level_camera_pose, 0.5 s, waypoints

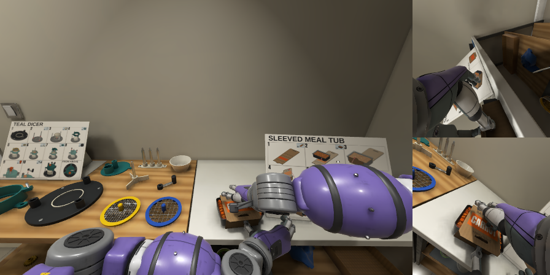R 114 389 338, 0 100 6, -8 -6 99, 3, tips 65 96 80, 27 144 97, 5 84 111, -13 78 106. L 179 396 310, 9 34 93, -100 7 7, 96, tips 15 7 123, 21 -106 124, 4 -106 125, -13 -107 122. Base. Camera 1317, 0 34 94, 100 0 0
R529597334500600506492494599003t500500500i500500500m500500500r500500500 L545599327509534593400507507096t500500500i500500500m500500500r500500500 B500500500

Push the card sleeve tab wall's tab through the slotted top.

R528598328500600506492494600003r500501500 L545599328509534593400507507096t502501500
